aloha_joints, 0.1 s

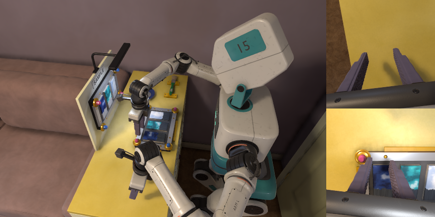R joints 110 1 -95 68 -74 93 -107, 495 38 75, 7 -1 -100, -11 -99 0, 37. L joints 127 71 -107 117 -82 91 -134, 429 334 82, 24 1 -97, 3 -100 0, 56. Torso joints 220. Base. Camera 241 694 884, 15 -71 -69, -98 -20 0
[2.220, 1.243, -1.875, 2.038, -1.424, 1.593, -2.331, 0.44, 1.918, 0.014, -1.655, 1.181, -1.285, 1.615, -1.869, 0.29, 0.220, 0.000, 0.000, 0.000]

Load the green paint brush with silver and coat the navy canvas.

[2.220, 1.242, -1.876, 2.039, -1.426, 1.593, -2.330, 0.44, 1.967, 0.190, -1.694, 1.442, -1.317, 1.571, -1.623, 0.29, 0.220, 0.000, 0.000, 0.000]
